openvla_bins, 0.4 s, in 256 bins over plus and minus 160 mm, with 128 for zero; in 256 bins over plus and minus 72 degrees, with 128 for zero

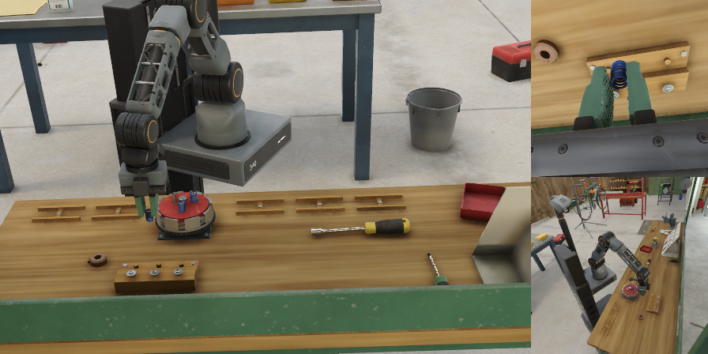R -258 68 1547, 4 88 48, 100 -3 -2, 17. Base. Camera 1740, -4 -87 -49

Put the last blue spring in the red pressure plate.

145 93 187 128 128 128 0 128 128 128
